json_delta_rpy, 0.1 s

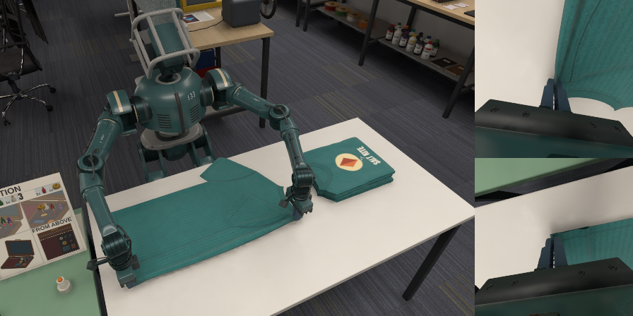R 622 -357 36, 0 0 -100, -100 -1 0, 4. L 621 279 35, 0 0 -100, -100 0 0, 4. Base. Camera 1300 -282 1084, -68 32 -66, 43 91 -1

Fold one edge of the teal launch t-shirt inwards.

{"right": {"position": {"x": 0.9, "y": 0.2, "z": -1.8}, "grip": 0.05}, "left": {"position": {"x": 1.8, "y": 0.0, "z": -1.8}, "grip": 0.05}, "base": {"forward": 0.4, "left": 0.0, "turn_left": 0.0}}
